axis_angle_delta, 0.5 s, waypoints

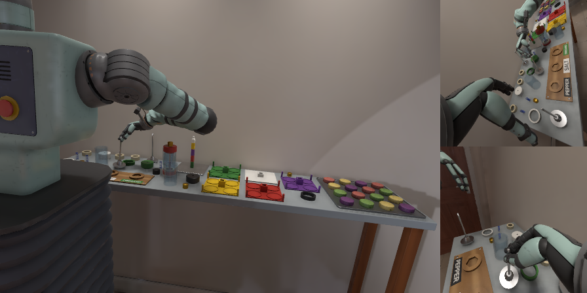R 462 -4 987, -44 52 -73, 77 64 0, 0, tips 12 31 105, 19 43 106, 6 45 105. L 369 256 1082, 0 0 -100, -77 64 0, 81, tips 13 10 103, 20 -89 104, 5 -90 105. Base. Camera -522 -515 1244, 97 9 -24, 11 -99 8

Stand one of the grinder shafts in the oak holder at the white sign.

right position: -5.0 -0.2 3.0; rotation: -0.01 0.01 1.00 0.5; gripper: 0.0; thumb: 0.3 0.9 -0.3; index: 0.0 -0.1 -0.1; middle: 0.0 -0.1 0.0
left position: 0.0 0.0 0.0; index: 0.0 0.0 0.0; middle: 0.0 0.0 0.0
base: 0.0 0.0 0.0
